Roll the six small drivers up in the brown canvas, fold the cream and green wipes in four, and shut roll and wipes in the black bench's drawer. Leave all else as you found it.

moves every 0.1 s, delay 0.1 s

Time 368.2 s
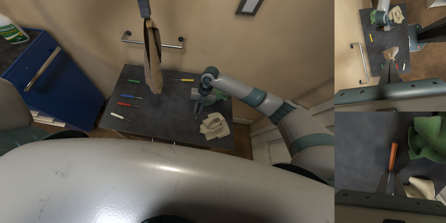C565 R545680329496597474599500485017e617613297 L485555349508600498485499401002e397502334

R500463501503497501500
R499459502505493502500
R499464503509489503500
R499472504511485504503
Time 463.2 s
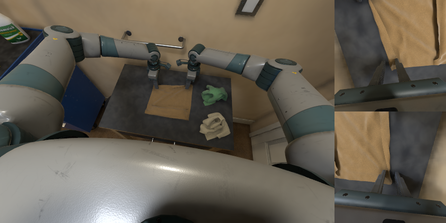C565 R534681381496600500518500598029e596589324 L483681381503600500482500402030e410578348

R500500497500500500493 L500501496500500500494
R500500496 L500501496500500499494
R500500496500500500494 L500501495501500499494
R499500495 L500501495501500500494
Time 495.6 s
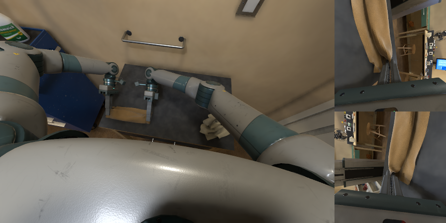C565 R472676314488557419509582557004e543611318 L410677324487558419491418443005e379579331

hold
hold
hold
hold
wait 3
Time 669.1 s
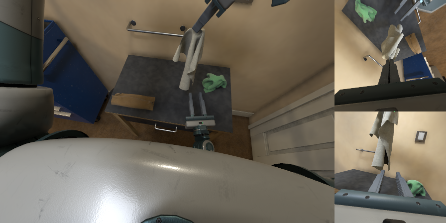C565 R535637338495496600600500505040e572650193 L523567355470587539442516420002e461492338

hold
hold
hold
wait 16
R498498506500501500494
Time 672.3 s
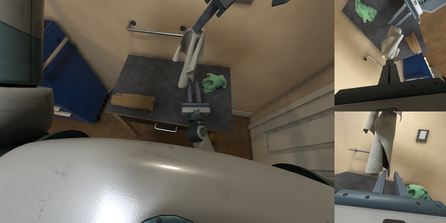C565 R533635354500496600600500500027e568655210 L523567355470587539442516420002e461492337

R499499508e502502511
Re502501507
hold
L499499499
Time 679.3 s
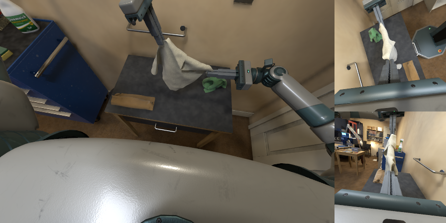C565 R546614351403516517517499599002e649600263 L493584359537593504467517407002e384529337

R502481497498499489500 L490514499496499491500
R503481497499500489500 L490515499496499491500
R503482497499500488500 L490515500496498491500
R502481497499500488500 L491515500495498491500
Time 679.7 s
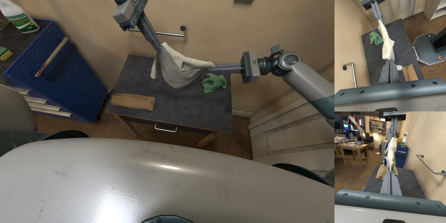C565 R547608351406529515516499599002e653590266 L490589359547588500470516406002e376537334

R500481498498500489500 L492515500495498491500
R499481498498500489500 L494516499495499491500
R498481498498500489500 L495516499496498491500
R497480498498500489500 L495515499496498491500
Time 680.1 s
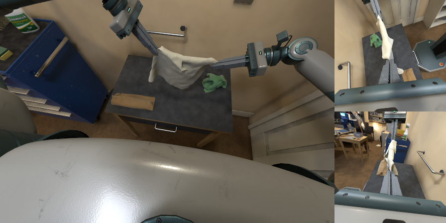C565 R548602350410542515516499599002e654582270 L488595359556583496473513405002e370545330

R497480498498500489500 L495515499496498491500e488518489
R497480498498500489500 L496515499496498490500e489517490
R496480498499500489500 L497516499495498490500
R495481499499500489500 L498516499495498490500
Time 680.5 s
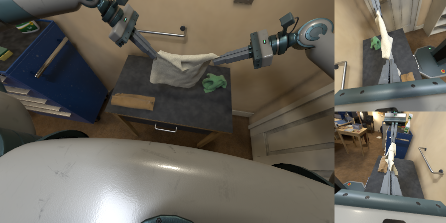C565 R547596350417553514516500599002e654575275 L486600359565576493476511404002e366551326

R493481499498500489500e493477524 L500515499495499491500
R492481499498500489500 L501515498496499491500
R491481499498500488500 L501515498496498491500
R491481499498499488500 L501515498496498491500
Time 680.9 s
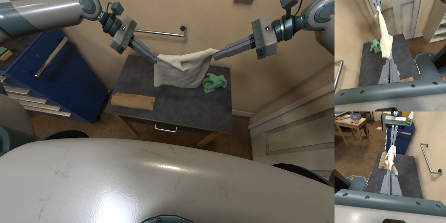C565 R545590350424564513516500599002e652567283 L486606359573568490479508403002e363557323

R491481498498499489500 L502515498495498491500
R490481499499500489500 L503514498495498491500
R489483499499500489500 L505514498495498491500
R488483499499500489500 L506513498496498491500
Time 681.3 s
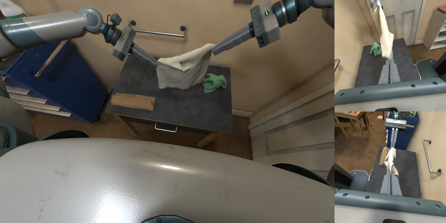C565 R542584350432573511515500599002e649562290 L487611359579560488481505402002e362562321

R488484500498500489500 L506512497496498491500
R488485500498500490500 L506511497496498492500
R489487499499500491500 L505510498497498493500
R491489499499500493500 L505508498497499494500
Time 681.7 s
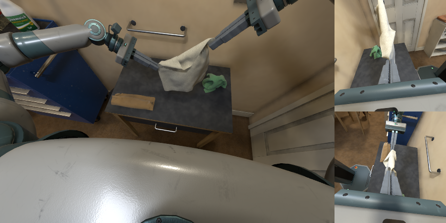C565 R538579350442581509515499599002e643554299 L489615358585551487484502401002e362569319

R493490499499500494500 L504507498498499494500
R494492499499500495500 L504506498498499495500
R496493499500500496500 L503504498
R497495499500500497500 L502502499499500498500
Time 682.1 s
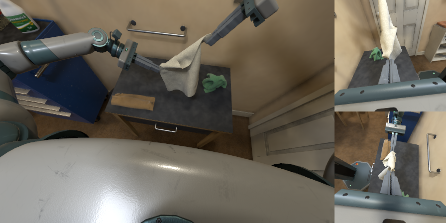C565 R535576350448585508515500599002e638548304 L490618358588545487485500401002e362574318

R498496499500500498500 L502501498499500499500
hold
hold
hold
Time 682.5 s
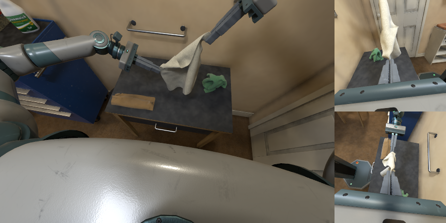C565 R534575351451587508515499599002e636546306 L491619358589543486485499401002e363576318

hold
hold
hold
hold
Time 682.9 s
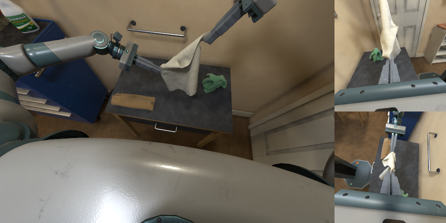C565 R534575351451587508515499599002e636546306 L491619358589543486485499401002e363576318

hold
hold
hold
hold
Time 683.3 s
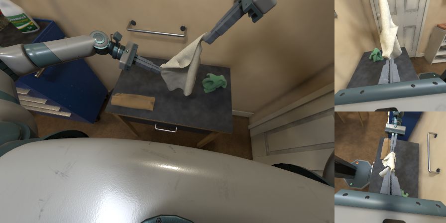C565 R534575351451587508515499599002e636546306 L491619358589543486485499401002e363576318

hold
hold
hold
hold
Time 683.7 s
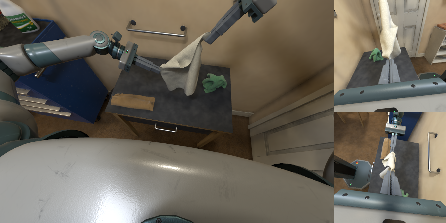C565 R534575351451587508515499599002e636546306 L491619358589543486485499401002e363576318

hold
hold
hold
hold
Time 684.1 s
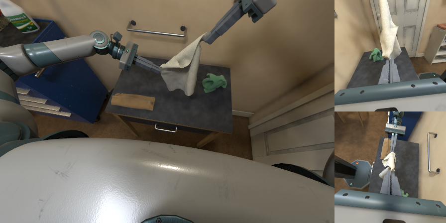C565 R534575351451587508515499599002e636546306 L491619358589543486485499401002e363576318

hold
hold
hold
hold
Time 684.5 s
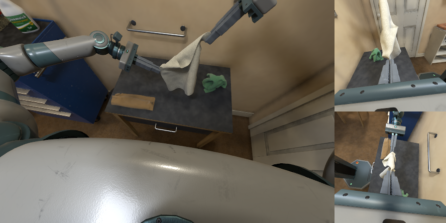C565 R534575351451587508515499599002e636546306 L491619358589543486485499401002e363576318

hold
hold
hold
hold
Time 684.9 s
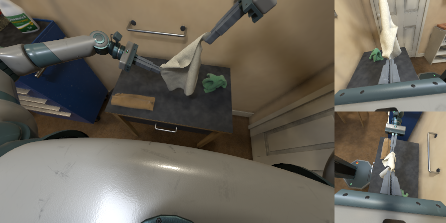C565 R534575351451587508515499599002e636546306 L491619358589543486485499401002e363576318

hold
hold
hold
hold
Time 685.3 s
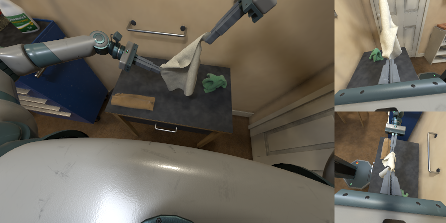C565 R534575351451587508515499599002e636546306 L491619358589543486485499401002e363576318

hold
hold
hold
hold
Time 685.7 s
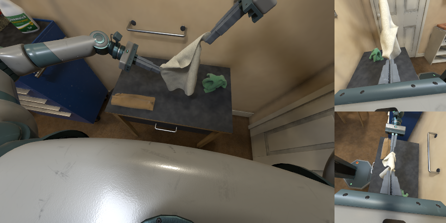C565 R534575351451587508515499599002e636546306 L491619358589543486485499401002e363576318

hold
L504502498500500499500
L509506498500500498500
L515511497499500496500e510512507
L520514496499500496500e513516508
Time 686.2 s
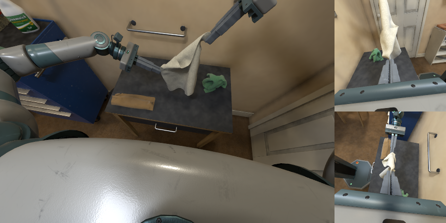C565 R534575351451587508515499599002e636546306 L493620358590542486485499401002e364578319

L522516495499500495500e514520507
L523516495499499495500
L523516495500499495500
L523516495500499495500
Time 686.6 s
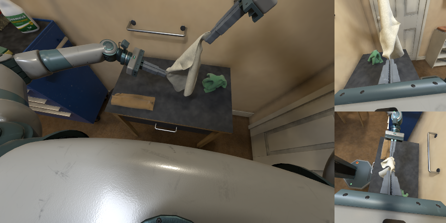C565 R534575351451587508515499599002e636546306 L499625357592537485485499401002e367582320

L519514496500500496500
L514510497499500497518
L508505498
hold
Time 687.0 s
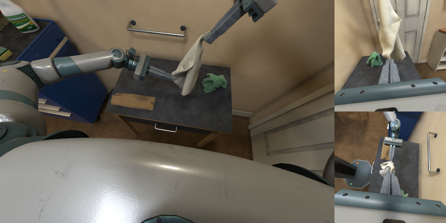C565 R534575351451587508515499599002e636546306 L505630356594532485485499401010e372590321

hold
L500499499501500500520
hold
hold
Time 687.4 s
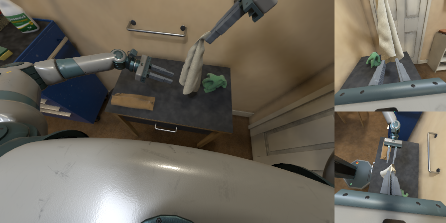C565 R534575351451587508515499599002e636546306 L506631356594532485485499401040e373591321

L497502499500500499500
L492505498499500498500
L486509498499500496500
L483511498499500495500
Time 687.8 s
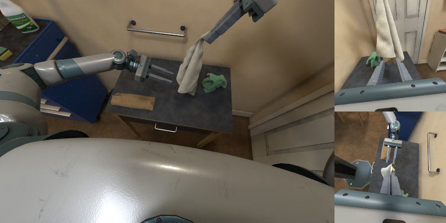C565 R534575351451587508515499599002e636546306 L505632355594530485485499401040e372593319

L481512498499500494500
L480513499500500494500
L480513499500500494500e497522480
L480513499499500494500e499525478
